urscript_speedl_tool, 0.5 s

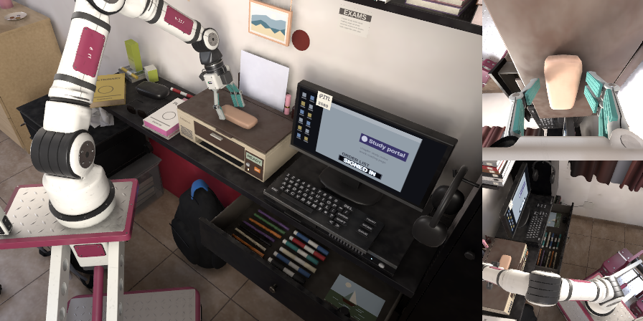R -34 739 1090, 31 93 -18, 62 -6 78, 80. Camera 1675, 0 67 74, 100 -1 0

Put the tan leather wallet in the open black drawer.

speedl(in_tool([0.000, 0.000, 0.010, 0.00, 0.00, 0.00]), a=5)
rq_move(171)
